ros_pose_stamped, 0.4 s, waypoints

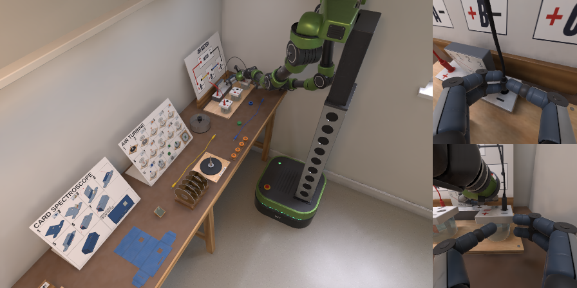R 478 -242 899, 100 -1 1, -1 -100 7, 24, tips 0 -21 130, 12 20 131, -12 20 131. L 655 -143 897, 80 37 -47, 33 -93 -17, 4, tips 0 10 127, 12 -11 130, -12 -11 131. Base. Camera -161 1421 2138, 34 -59 -73, -87 -48 -2
right_pose: {position: {x: 0.4775, y: -0.2417, z: 0.8990}, orientation: {x: 0.704, y: 0.021, z: 0.709, w: 0.027}}
right_gripper: {position: 0.0236}
right_thumb: {thumb_x: 0.0000, thumb_y: -0.0207, thumb_z: 0.1298}
right_index: {index_x: 0.0115, index_y: 0.0198, index_z: 0.1305}
right_middle: {middle_x: -0.0115, middle_y: 0.0202, middle_z: 0.1306}
left_pose: {position: {x: 0.6553, y: -0.1426, z: 0.8968}, orientation: {x: -0.852, y: -0.106, z: -0.487, w: 0.158}}
left_gripper: {position: 0.0041}
left_thumb: {thumb_x: 0.0000, thumb_y: 0.0101, thumb_z: 0.1274}
left_index: {index_x: 0.0115, index_y: -0.0110, index_z: 0.1303}
left_middle: {middle_x: -0.0115, middle_y: -0.0112, middle_z: 0.1310}
base: {forward: 0.0000, left: 0.0000, turn_left: 0.000}

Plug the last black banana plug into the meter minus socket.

right_pose: {position: {x: 0.4778, y: -0.2419, z: 0.8990}, orientation: {x: 0.704, y: 0.021, z: 0.709, w: 0.027}}
right_gripper: {position: 0.0237}
right_thumb: {thumb_x: 0.0000, thumb_y: -0.0206, thumb_z: 0.1299}
right_index: {index_x: 0.0115, index_y: 0.0201, index_z: 0.1306}
right_middle: {middle_x: -0.0115, middle_y: 0.0208, middle_z: 0.1308}
left_pose: {position: {x: 0.6549, y: -0.1425, z: 0.8924}, orientation: {x: -0.853, y: -0.106, z: -0.487, w: 0.158}}
left_gripper: {position: 0.0000}
left_thumb: {thumb_x: 0.0000, thumb_y: 0.0037, thumb_z: 0.1243}
left_index: {index_x: 0.0115, index_y: -0.0048, index_z: 0.1274}
left_middle: {middle_x: -0.0115, middle_y: -0.0044, middle_z: 0.1267}
base: {forward: 0.0001, left: -0.0001, turn_left: 0.000}
